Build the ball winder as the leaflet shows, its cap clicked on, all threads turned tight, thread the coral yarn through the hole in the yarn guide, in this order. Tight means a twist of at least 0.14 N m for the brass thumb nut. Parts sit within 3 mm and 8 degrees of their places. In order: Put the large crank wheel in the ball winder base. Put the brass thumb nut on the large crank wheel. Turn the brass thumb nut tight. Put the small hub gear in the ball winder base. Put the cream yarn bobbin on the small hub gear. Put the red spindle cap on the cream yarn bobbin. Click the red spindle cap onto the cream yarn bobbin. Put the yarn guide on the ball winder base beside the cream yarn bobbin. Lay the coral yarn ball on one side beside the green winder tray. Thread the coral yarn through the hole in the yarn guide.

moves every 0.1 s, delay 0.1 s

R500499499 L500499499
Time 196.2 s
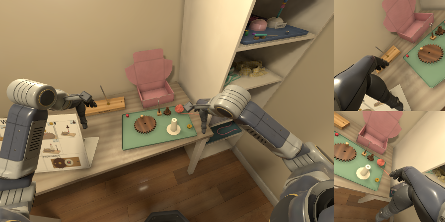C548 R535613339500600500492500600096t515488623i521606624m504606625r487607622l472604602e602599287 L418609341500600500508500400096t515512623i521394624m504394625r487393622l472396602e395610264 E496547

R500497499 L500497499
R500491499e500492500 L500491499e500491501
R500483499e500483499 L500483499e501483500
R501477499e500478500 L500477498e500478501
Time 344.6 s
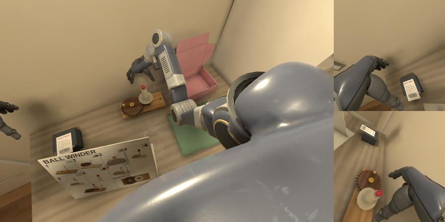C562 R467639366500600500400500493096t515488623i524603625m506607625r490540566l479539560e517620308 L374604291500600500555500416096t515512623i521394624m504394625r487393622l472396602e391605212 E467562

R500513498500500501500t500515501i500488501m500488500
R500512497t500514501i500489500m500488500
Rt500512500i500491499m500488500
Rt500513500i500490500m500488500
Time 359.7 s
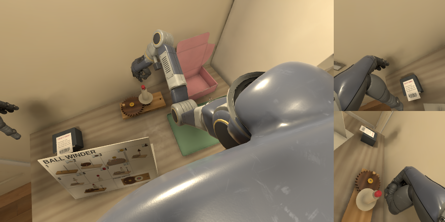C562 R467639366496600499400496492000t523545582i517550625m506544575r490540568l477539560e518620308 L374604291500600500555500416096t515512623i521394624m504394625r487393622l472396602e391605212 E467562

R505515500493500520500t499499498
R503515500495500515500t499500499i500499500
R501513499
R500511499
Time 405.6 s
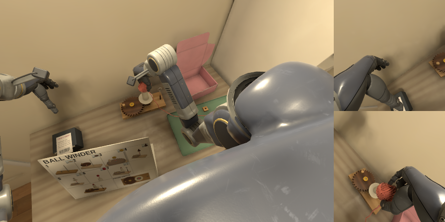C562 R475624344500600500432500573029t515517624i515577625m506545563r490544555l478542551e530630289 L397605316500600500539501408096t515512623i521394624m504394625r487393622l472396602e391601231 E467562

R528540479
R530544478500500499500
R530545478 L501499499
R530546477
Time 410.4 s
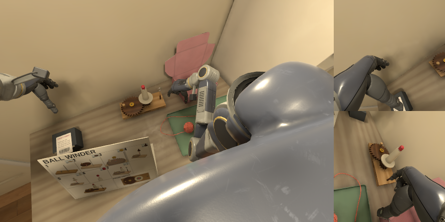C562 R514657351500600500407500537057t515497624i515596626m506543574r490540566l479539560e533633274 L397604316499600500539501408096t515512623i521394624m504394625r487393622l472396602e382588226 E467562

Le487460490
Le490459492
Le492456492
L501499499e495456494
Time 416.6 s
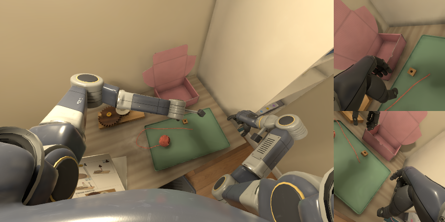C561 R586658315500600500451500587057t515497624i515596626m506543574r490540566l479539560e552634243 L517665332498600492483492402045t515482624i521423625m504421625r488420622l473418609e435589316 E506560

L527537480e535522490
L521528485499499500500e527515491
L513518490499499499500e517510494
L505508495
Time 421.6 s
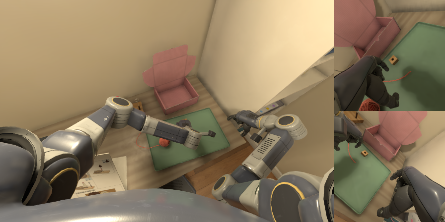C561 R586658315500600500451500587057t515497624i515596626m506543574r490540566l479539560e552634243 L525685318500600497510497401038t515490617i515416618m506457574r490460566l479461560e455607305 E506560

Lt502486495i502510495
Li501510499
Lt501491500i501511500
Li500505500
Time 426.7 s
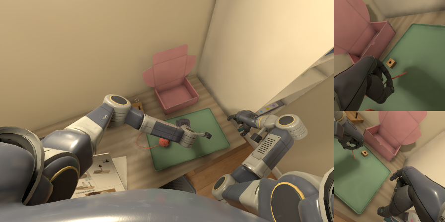C561 R586658315500600500451500587050t515503624i515592626m506543574r490540566l479539560e552634243 L525688322500600500494500400000t518459608i519447609m507455564r490459558l479459552e452605307 E506560

R474499505506493498500t500512500i500489500 L484457510500508500500e473472518
R461499507509489497500t500510500i500489500 L483455511500508500500e471470515
R451499510511487497500t500509500i500488500 L483455511500509501500e471470512
R447499511512486497500t500508500i500488500 L483454511500509501500e472469510
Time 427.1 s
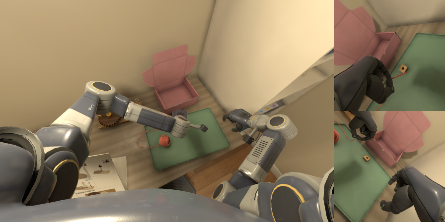C561 R575658317502600508443495582027t515518624i515577626m506543574r490540566l479539560e550634236 L518670326500600501482501402000t518459608i519447609m507455564r490457557l479458552e440594314 E506560

R446499511512485497500t500508500i500494500 L483454511500508501500e472467508
R446499511512485497500t500502500i500495500 L483456512501509500500e471466504
R447500511512485497500t500503500 L481458514501510500500e467465500
R447500511513485497500i501494499l500500499 L475465518500513501500e461464494
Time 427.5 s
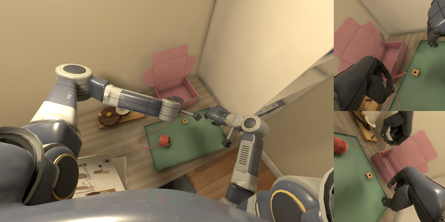C561 R552658324503596526425485565014t515526624i515568626m506543574r490540566l479539560e551633226 L511649332499600502469502405000t518459608i519447609m507455564r490457557l479458552e427579317 E506560

R447499511513485498500t500507499i501491498m500500498r500500497l500500498 L469474522500517501500e456463487
R446499511512485498500t500501500i500500499m500500501r499500500l500501500 L463485526501519501500e456464481
R447500512512485497500i499503500l500500501 L461495528501521501500
R449500512513486497500i499505501l500500501 L461500528500521501500
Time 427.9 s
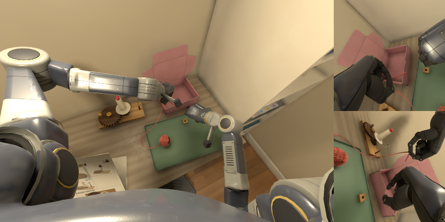C561 R528658330499590544412478542006t515530624i516560624m506543573r490540565l479539559e554633224 L498638342498600503447501415000t518459608i519447609m507455564r490457557l479458552e409563312 E506560

R451500511512486497500 L463500526501520501500
R460500509510488498500 L470499522501517501500
R470500507508491499500 L477499518501513501500
R474499506507492499500 L481500516502511500500
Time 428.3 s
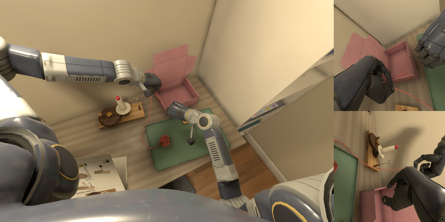C561 R506658335493581558404478519011t515528624i515565625m506543575r490540566l478539560e555633230 L482638353497600504424500435000t518459608i519447609m507455564r490457557l479458552e402547306 E506560

R471499506507492498500 L480503515501511500500e480534488
R463500508509490498500e498501509 L475510517500514501500e476560483
R455500510510487497500e494500526 L470517520501517501500
R451500512511485497500 L470526521501517501500
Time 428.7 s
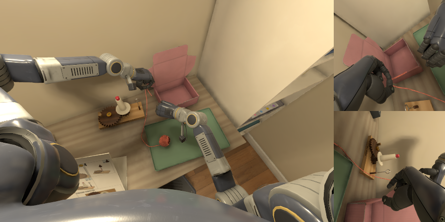C561 R492658339486574566402479503011t515528624i515565625m506543575r490540566l478539560e553634237 L471640362497600506414501449000t518459608i519447609m507455564r490457557l479458552e395559301 E506560

R452500514512486497500 L472532520501516501500
R452500511512486497500 L475534519501515501500
R457499510511487498500 L476533517502514502500
R468499507508490499500 L480527513502512502500
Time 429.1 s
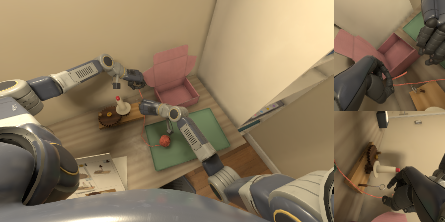C561 R469657345475563574403486479011t515528624i515565625m506543575r490540566l478539560e549632251 L459654371499600507404501471000t518459608i519447609m507455564r490457557l479458552e398580298 E506560

R478499504505493499500 L486518509501508501500e517510510
R490499501503496499500 L494508504501504500500
R498498500 L499502500
hold
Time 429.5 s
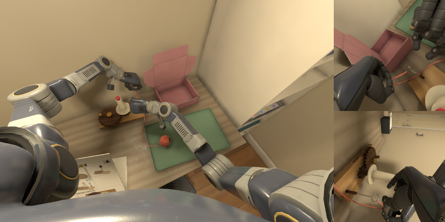C561 R458657348467557576406490467011t515528624i515565625m506543575r490540566l478539560e546630259 L452663376499600509401501484000t518459608i519447609m507455564r490457557l479458552e404586301 E506560

hold
L500499499500500501500
hold
L501499499
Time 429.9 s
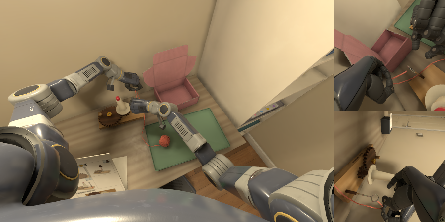C561 R458657348467557576406490467011t515528624i515565625m506543575r490540566l478539560e546630259 L452663376499600509401500484000t518459608i519447609m507455564r490457557l479458552e404586302 E506560

R501498498
hold
hold
hold
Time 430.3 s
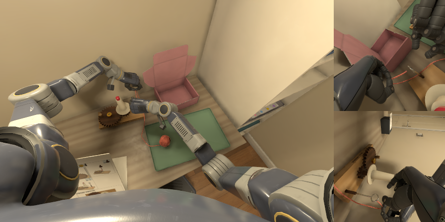C561 R458657348467557576406490467011t515528624i515565625m506543575r490540566l478539560e546630259 L452663376498600509401500484000t518459608i519447609m507455564r490457557l479458552e404586302 E506560

hold
hold
hold
L502501494
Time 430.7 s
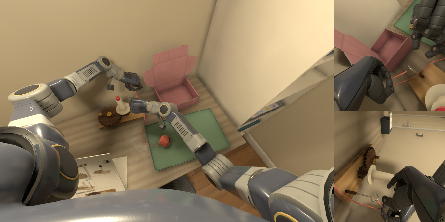C561 R458657348467557576406490467011t515528624i515565625m506543575r490540566l478539560e546630259 L452663376498600509401500484000t518459608i519447609m507455564r490457557l479458552e404586302 E506560

L502503490
L502504489
L503504489
L503504489
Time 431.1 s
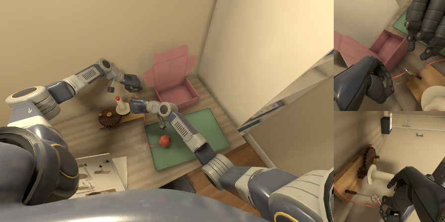C561 R458657348467557576406490467011t515528624i515565625m506543575r490540566l478539560e546630259 L452664373498600509401500484000t518459608i519447609m507455564r490457557l479458552e402587300 E506560

L503504489
L503504489
L503504489
L503504489e496500496
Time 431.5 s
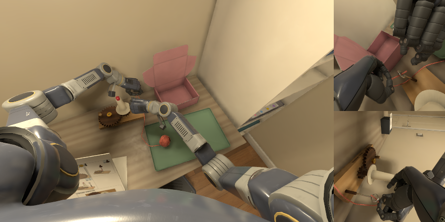C561 R458657348467557576406490467011t515528624i515565625m506543575r490540566l478539560e546630259 L453667369498600509401500484000t518459608i519447609m507455564r490457557l479458552e400588297 E506560

L503503490
L501501493
hold
hold
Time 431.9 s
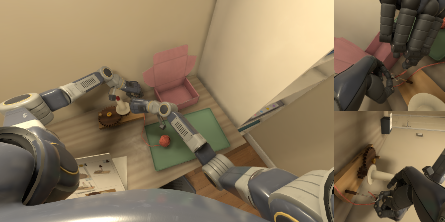C561 R458657348467557576406490467011t515528624i515565625m506543575r490540566l478539560e546630259 L454668365498600509401500484000t518459608i519447609m507455564r490457557l479458552e398588295 E506560

hold
hold
hold
L502498499
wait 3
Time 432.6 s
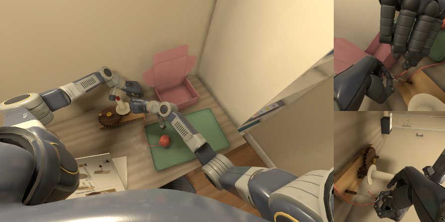C561 R458657348467557576406490467011t515528624i515565625m506543575r490540566l478539560e546630259 L454668365498600509401500484000t518459608i519447609m507455564r490457557l479458552e398588295 E506560

hold
R502510503
R502520508
R500522511500501501500
R499520511
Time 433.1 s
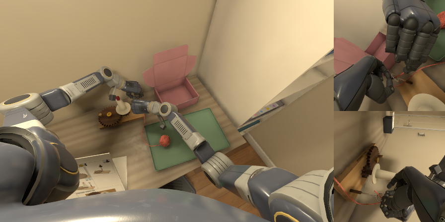C561 R458663351467557576406490467011t515528624i515565625m506543575r490540566l478539560e545629261 L454668365498600509401500484000t518459608i519447609m507455564r490457557l479458552e398588295 E506560

R498515510
R497508509
R498503504
hold
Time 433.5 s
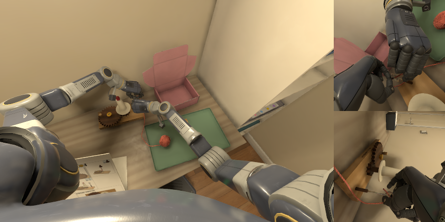C561 R457669355467557576406490467011t515528624i515565625m506543575r490540566l478539560e542627265 L454668365498600509401500484000t518459608i519447609m507455564r490457557l479458552e398588295 E506560

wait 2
Rt500505500i500496500
Ri501495500
Rt500505500i501495500
R501499499t500505500i501495500
